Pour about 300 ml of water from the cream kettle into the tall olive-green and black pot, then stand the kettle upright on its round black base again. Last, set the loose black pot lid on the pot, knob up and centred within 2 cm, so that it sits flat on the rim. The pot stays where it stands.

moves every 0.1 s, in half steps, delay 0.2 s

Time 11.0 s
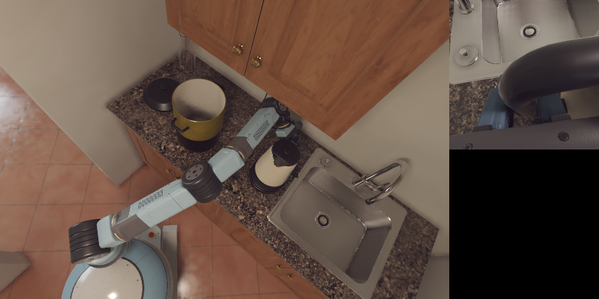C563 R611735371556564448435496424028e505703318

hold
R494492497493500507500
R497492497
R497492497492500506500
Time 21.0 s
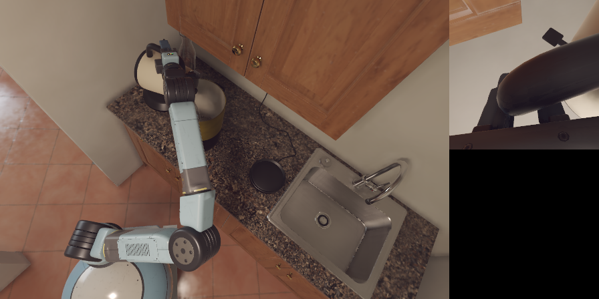C563 R467651422470515594496598483027e502681264

hold
hold
hold
hold
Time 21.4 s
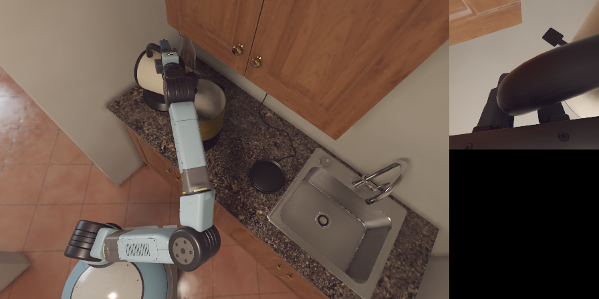C563 R467651422470515594496598483027e502681264

hold
hold
hold
hold
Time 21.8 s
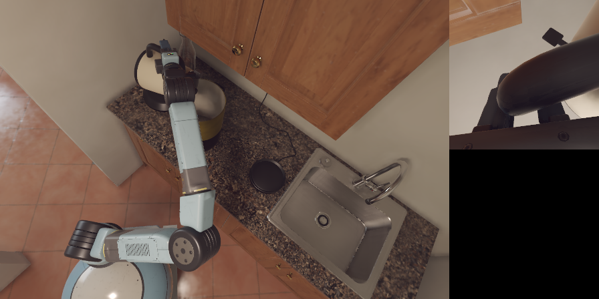C563 R467651422470515594496598483027e502681264

hold
R515486492505502513500
R532478489509504522500
R542476485511504524500
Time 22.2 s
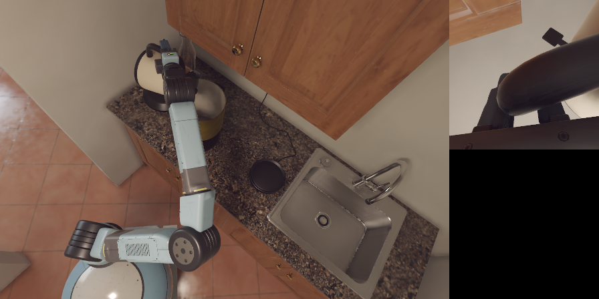C563 R468650422470513594493598484027e502682264

R536476485509504520500
R524482489506504514500
hold
hold
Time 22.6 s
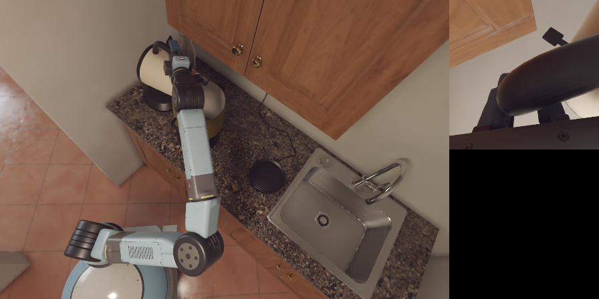C563 R475647419471504596480597490027e505686261

hold
hold
hold
R500492497
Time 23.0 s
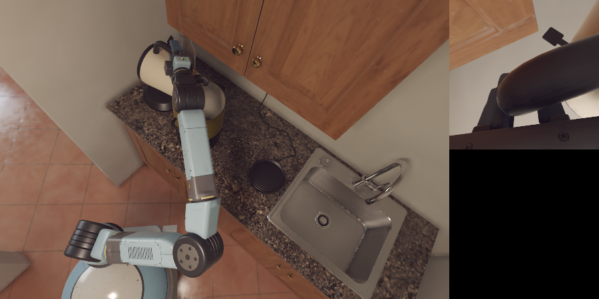C563 R475647419472504596480597490027e504686261

hold
hold
hold
hold
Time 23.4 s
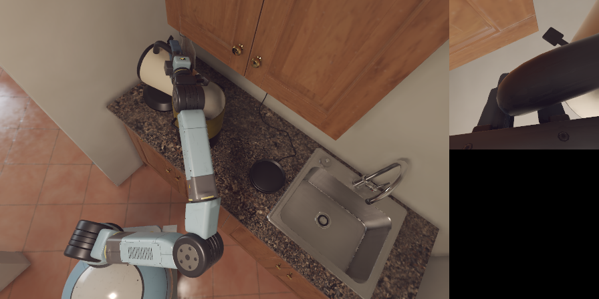C563 R475647419472504596480597490027e504686261

hold
hold
hold
hold
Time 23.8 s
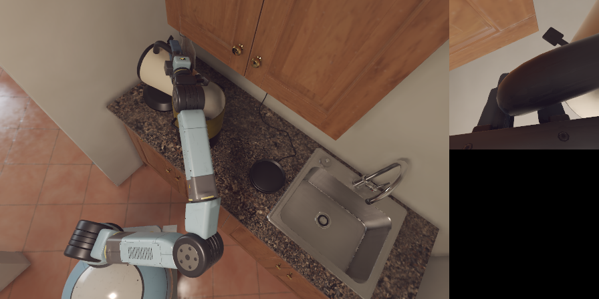C563 R475647419472504596480597490027e504686261

hold
hold
hold
hold
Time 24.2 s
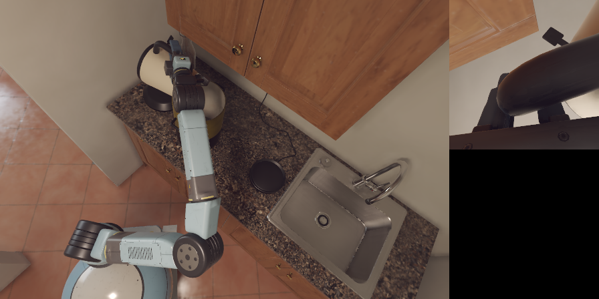C563 R475647419472504596480597490027e504686261

hold
hold
hold
hold
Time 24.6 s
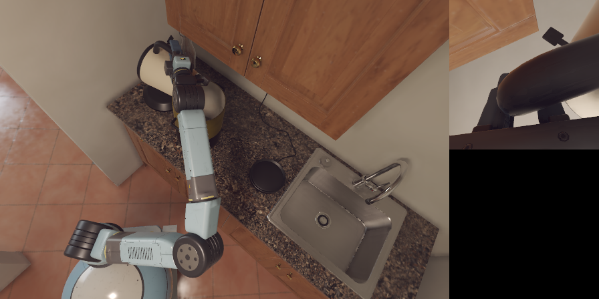C563 R475647419472504596480597490027e504686261

hold
hold
hold
hold
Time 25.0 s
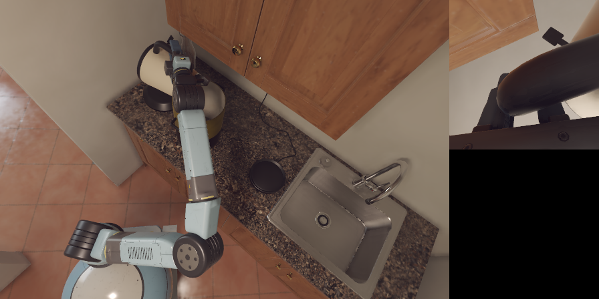C563 R475647419472504596480597490027e504686261

hold
hold
hold
R496494499501498501500
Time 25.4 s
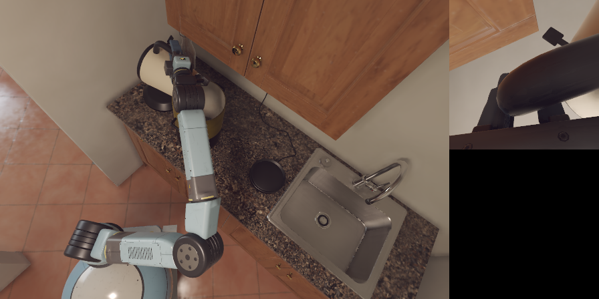C563 R475647419472504596480597490027e504686261

R476504505497496492500
R455512513492496479500
R442512515491494472500
R445510514488494472500
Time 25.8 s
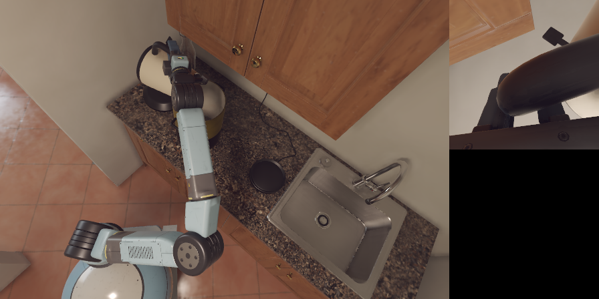C563 R470649421470510595489598486027e503684263

R452506519489496473500
R453504524491496472500
R460508528491498472500
R464508532489498471500
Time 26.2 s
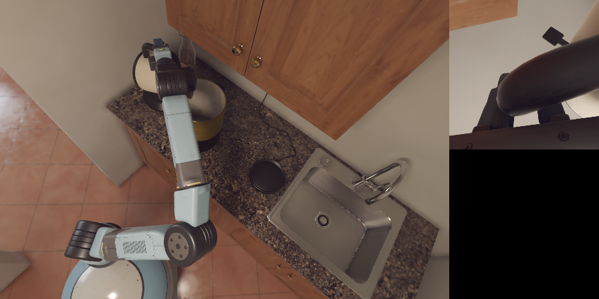C563 R459652425471526592512596477027e497675269

R469510534489498468500
R473512532488498466500
R475512529489498468500
R475510523486500471500
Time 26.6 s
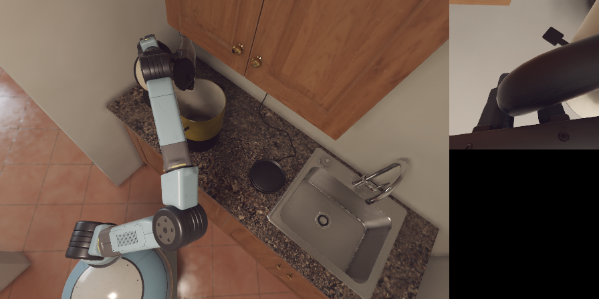C563 R452656433478541589536588468027e489666278

R469498493484504474500
R459486456479510478500
R456480436478514479500
R456482436477514481500
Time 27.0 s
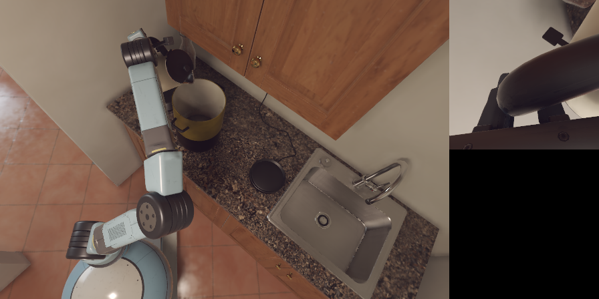C563 R447657434488553584550576459027e481660282

R463484435477514481500
R475484433477514481500
R499488428475516480500
R529492426477518481500
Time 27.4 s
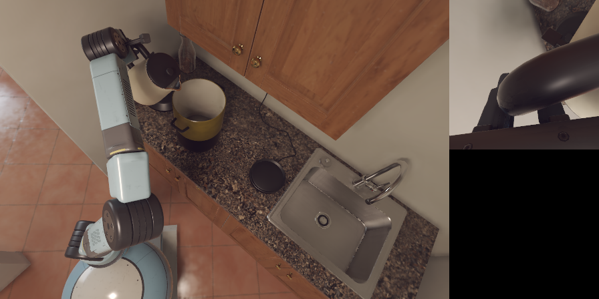C563 R438655420504568573553561441027e465648275

R563498427480518481500e476490464
R588502432484520482500e492498462
R603506437487520482500e499502463
R606506443488518483500e499502466
